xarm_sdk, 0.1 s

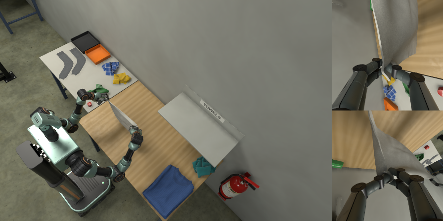R 552 -179 305, 41 57 -71, -63 74 24, 0, tips 0 -3 141, 12 9 146, -12 6 144. L 553 185 305, 69 -19 -70, -68 18 -71, 0, tips 0 3 141, 12 -4 144, -12 -7 144. Base. Camera 61 -795 1944, 41 30 -86, 71 -69 10
right.set_servo_cartesian([551.8, -178.7, 304.8, 161.6, 41.4, -152.1])
right.set_gripper_position(0)
right.move_thumb(0.0, -2.7, 140.7)
right.move_index(11.5, 9.0, 146.2)
right.move_middle(-11.5, 5.9, 144.0)
left.set_servo_cartesian([553.1, 184.5, 304.7, -134.7, 0.0, -105.2])
left.set_gripper_position(0)
left.move_thumb(0.0, 3.4, 140.5)
left.move_index(11.5, -4.5, 144.4)
left.move_middle(-11.5, -6.8, 144.1)
base.move(0.0, 0.0, 0.0)

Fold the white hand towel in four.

right.set_servo_cartesian([528.2, -179.1, 287.9, 161.5, 41.3, -152.1])
right.move_thumb(0.0, 17.9, 126.8)
right.move_index(11.5, -15.5, 132.7)
right.move_middle(-11.5, -12.8, 133.7)
left.set_servo_cartesian([529.7, 185.0, 289.0, -134.8, 0.0, -105.4])
left.move_thumb(0.0, -17.4, 126.9)
left.move_index(11.5, 14.3, 133.2)
left.move_middle(-11.5, 13.8, 133.1)
base.move(0.0, -0.3, 0.0)
